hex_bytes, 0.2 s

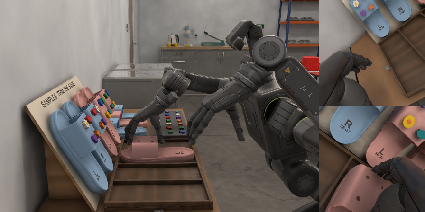R -47 366 999, 0 100 0, -100 0 -3, 95, tips 15 -8 124, 21 102 125, 4 102 125, -13 103 122, -27 98 105. L 135 247 700, 0 100 0, 100 0 2, 96, tips 15 12 123, 21 -106 124, 4 -106 125, -13 -107 122, -28 -104 102. Base. Camera 432, 0 24 97, 100 0 0

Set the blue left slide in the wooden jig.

7FF8017E3800800800016800800800800800800800800800800800800800800800800800800800800800000800800800800800800800800800800800800800800800800800800
